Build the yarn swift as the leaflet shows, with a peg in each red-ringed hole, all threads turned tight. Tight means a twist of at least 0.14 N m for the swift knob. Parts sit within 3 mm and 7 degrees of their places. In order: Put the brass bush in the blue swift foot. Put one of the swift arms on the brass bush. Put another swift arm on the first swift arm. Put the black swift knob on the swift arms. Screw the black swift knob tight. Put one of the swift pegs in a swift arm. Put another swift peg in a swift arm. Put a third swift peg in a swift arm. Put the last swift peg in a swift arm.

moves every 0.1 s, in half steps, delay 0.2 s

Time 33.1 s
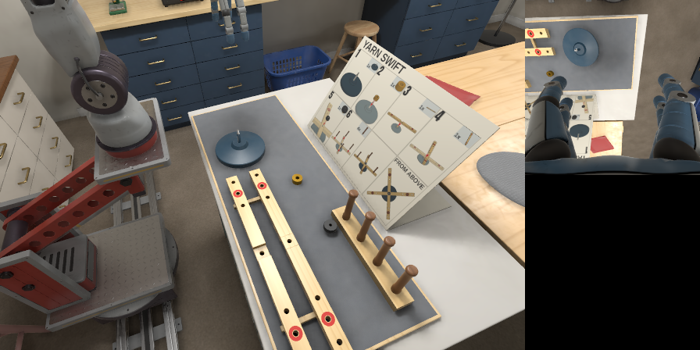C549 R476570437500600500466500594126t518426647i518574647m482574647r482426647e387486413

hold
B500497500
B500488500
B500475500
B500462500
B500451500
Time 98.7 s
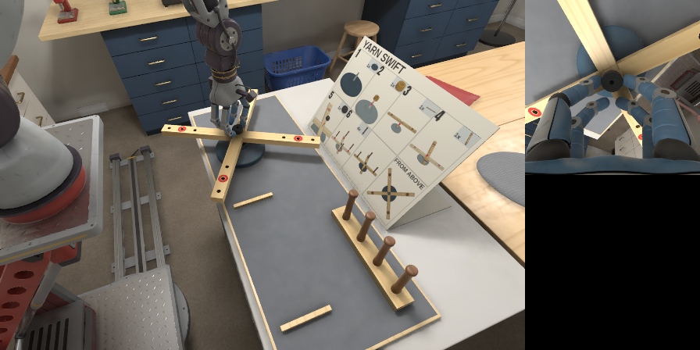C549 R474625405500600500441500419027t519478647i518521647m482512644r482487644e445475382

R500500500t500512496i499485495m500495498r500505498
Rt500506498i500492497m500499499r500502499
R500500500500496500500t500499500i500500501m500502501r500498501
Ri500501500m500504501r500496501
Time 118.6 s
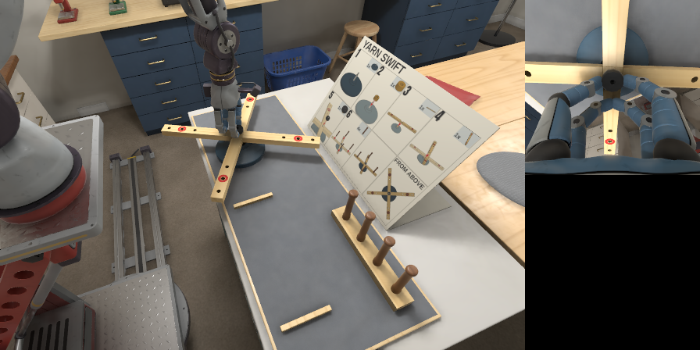C549 R473626403500600500488500401024t517481646i518521646m482505641r482495641e446475381

Ri500461479m500476485r500524485
Rt501526488i500462480m500477486r500523486
Ri499462481
R500498500t500514495i500479493m500488494r500512494
R500496500t501500500i500499500m500499500r500501500
Rt501499500i500500499m500501500r500499500
Ri500500499
Rt500500499i500500499m500500499r500500499
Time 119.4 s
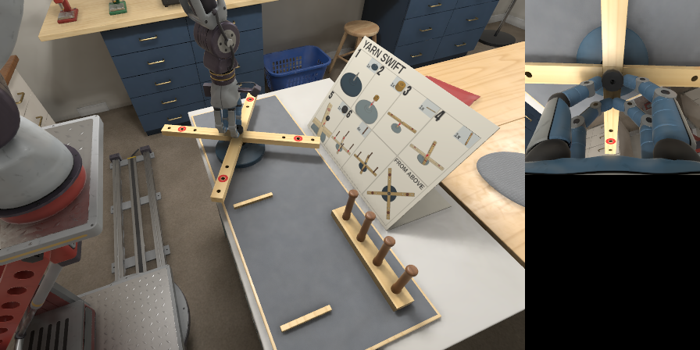C549 R473625403500600500487500401026t517480646i518522647m482506642r482494642e445475381

hold
R502486498500498500500t500498500i500502500m500502500r500498500
R504460496500494500500t500497500i500502500
R514446481500486500500
R531448458500474500500t500499500m500507502r500493502
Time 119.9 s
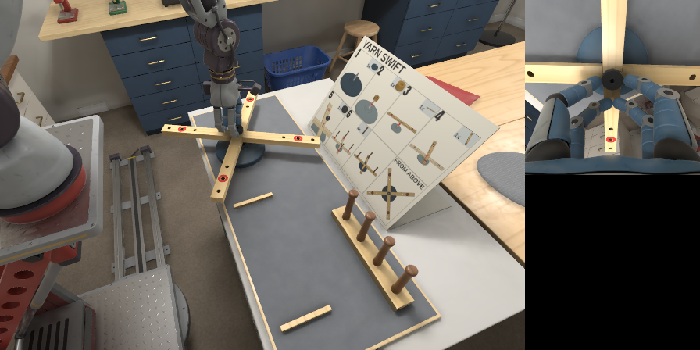C549 R473623403500600500488500401032t518477646i518524646m482508642r482492642e445474380

R549466440500466500500i500499500m500512503r500488503
R556480428500462500500t500501500m500512503r500488503
R558492424500460500500t501501501m500509503r500491503
R560496423500460500500i500499501
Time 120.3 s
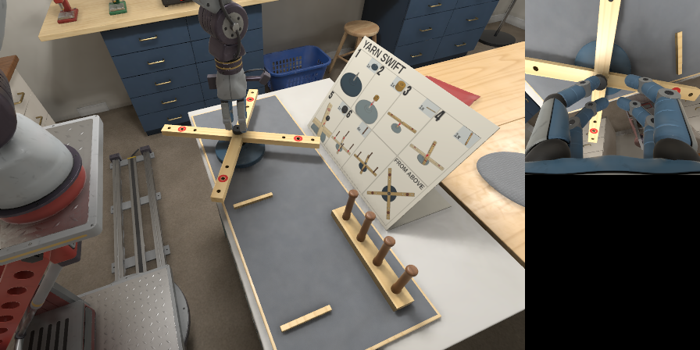C549 R480614394500600500506500400034t518475646i518525646m482516644r482484644e443468371

R560496425500460500500m500503501r500497501
R560496425498460500500
R558496424498460498500
R560496425500460498500
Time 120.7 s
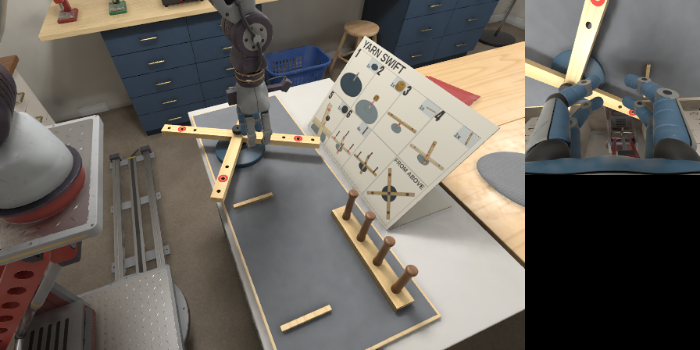C549 R492613379499600501533501406032t519476647i518524647m482523647r482477647e449468361

R558496424500460500500
R560496423500460500500
R560496425498460500500
R558496422498460500500
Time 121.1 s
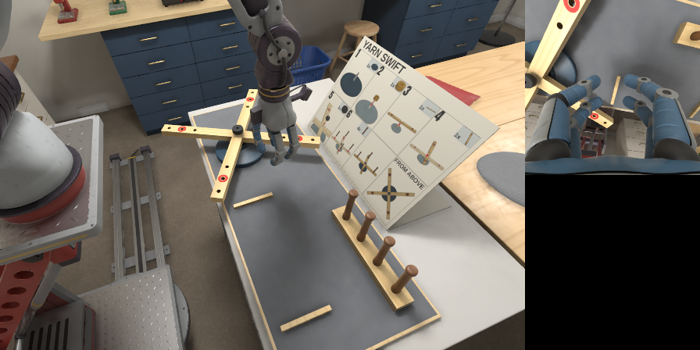C549 R504612363499600501558501419032t519476647i518524647m482524647r482476647e454469352

R558498424498460498500
R558496424500460498500
R560496425500460500500
R560496425500460500500
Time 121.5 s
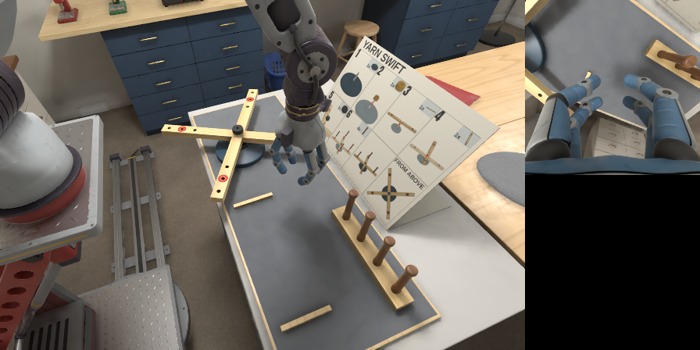C549 R516612348500600500578500438032t519476647i518524647m482524647r482476647e459472343

R560496425500460500500
R558496424500460500500
R560496423498460498500
R560496425498460498500
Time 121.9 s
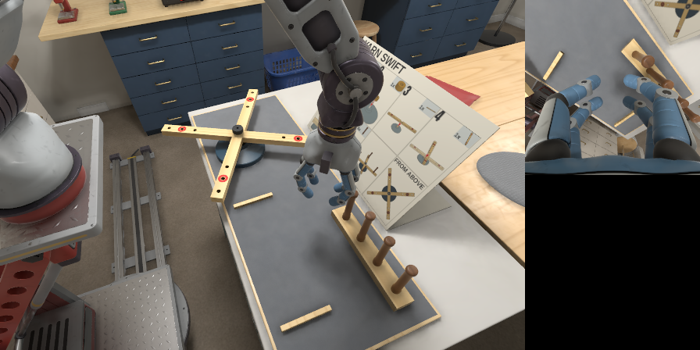C549 R528611332499600501593501462032t519476647i518524647m482524647r482476647e465476334

R560496425500462500500
R560498425500462500500
R558496422500460500500
R558496424498460498500
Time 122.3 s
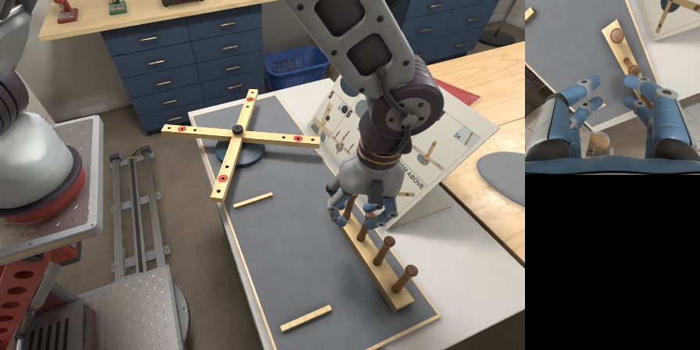C549 R540610317499600501599501489032t519476647i518524647m482524647r482476647e470482326

R560496425500460498500
R560498425500460500500
R556504430500464500500
R547512442498472500500
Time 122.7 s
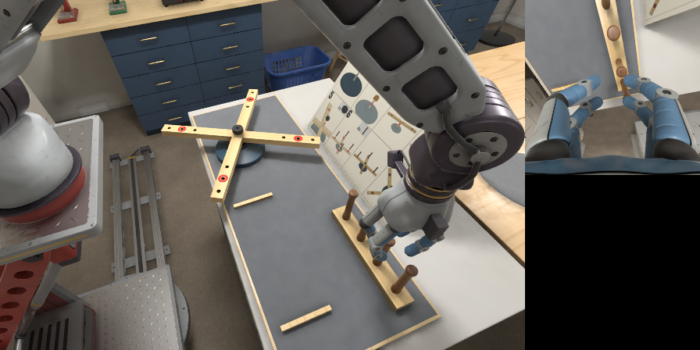C549 R551609301500600501599500517032t519476647i518524647m482524647r482476647e475491318

R531514458498482498500
R516508479500490498500
hold
hold
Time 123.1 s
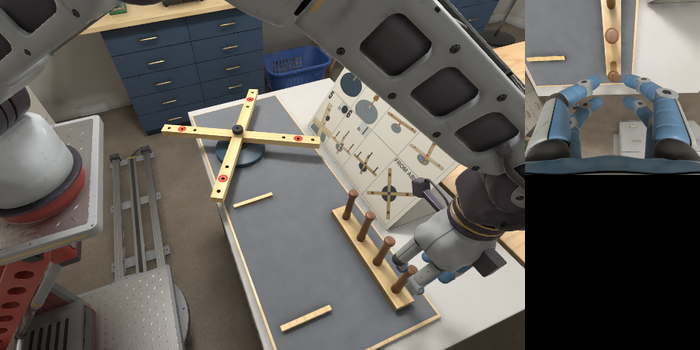C549 R559611291500600500594500534032t519476647i518524647m482524647r482476647e480501311

hold
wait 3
R500524500
R502546500
R502564500
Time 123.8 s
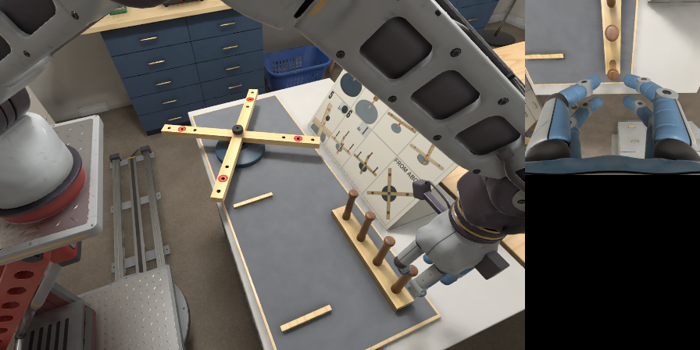C549 R560611290500600500594500535032t519476647i518524647m482524647r482476647e480501311

R502562500
R500560500
R500548500
R500526500
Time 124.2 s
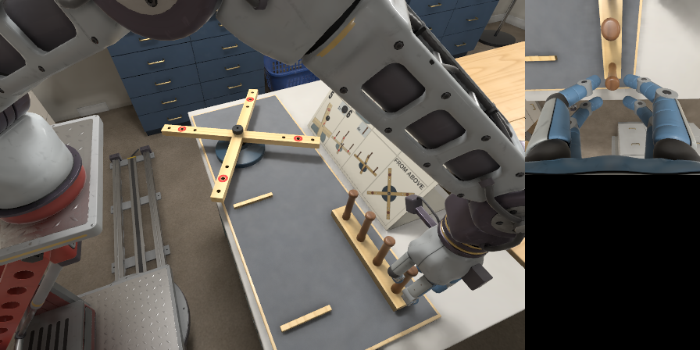C549 R560622290500600500594500535032t519476647i518524647m482524647r482476647e483508310

hold
R500500500
hold
hold
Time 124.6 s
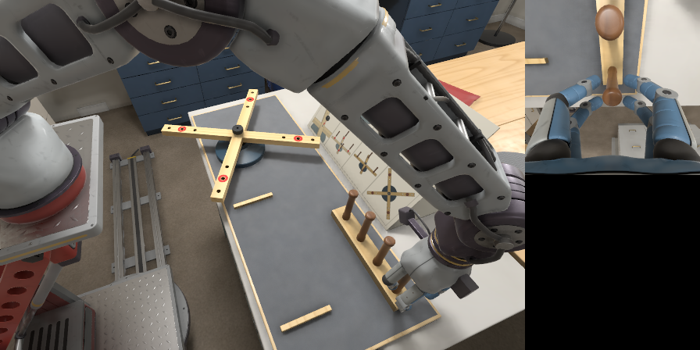C549 R560628290500600500594500535032t519476647i518524647m482524647r482476647e485511310

R500502500t500504500i500496500m500496500r500504500
Rt500505500i500494500m500495500r500505500
Rt500505500m500495500r500505500
R500500500t500505500i500494500m500495500r500505500
Rt500505500i500494500m500495500r500505500
Rt500505500i500494500m500495500r500505500
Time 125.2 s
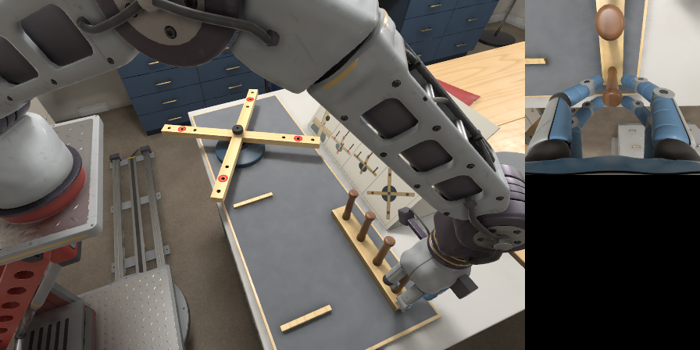C549 R560629290500600500594500535023t519481647i518519647m482520647r482480647e485511310

Rt500505500i500494500m500495500r500505500
R500498500t500501500i500499500m500495500r500505500
R500484500t500504498i500493497m500495498r500505498
R500468500t500510495i500484492m500488494r500512494
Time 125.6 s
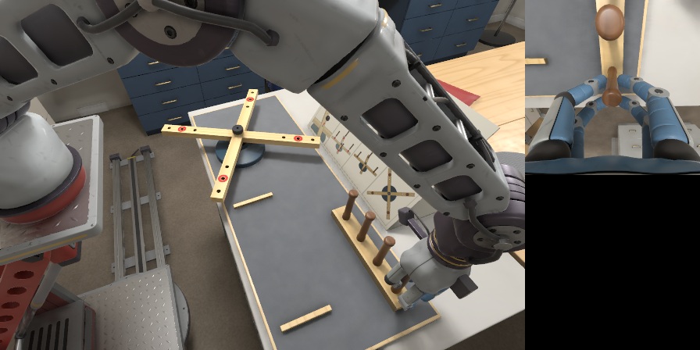C549 R560629290500600500594500535013t519486647i518514648m482514647r482486647e485511310

R500446500t500516493i500477489m500481490r500518490
R500432500t500516492i500477488m500483491r500517491
R498412502t500516493i500477489
R491402507m500486493
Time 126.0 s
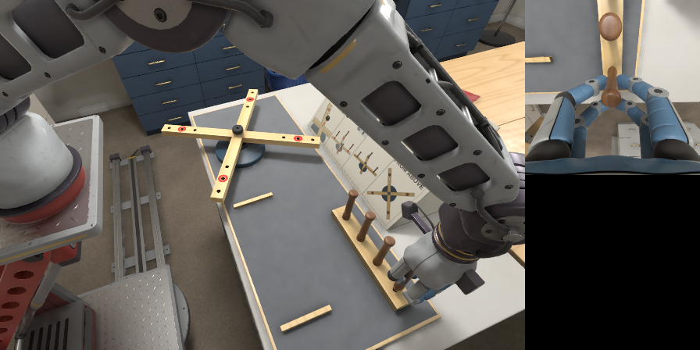C549 R560623290500600500594500535010t519487646i518513646m482506643r482494643e483508310

R472406526
R450424546r500514493
R429454564
R418482576500500502500
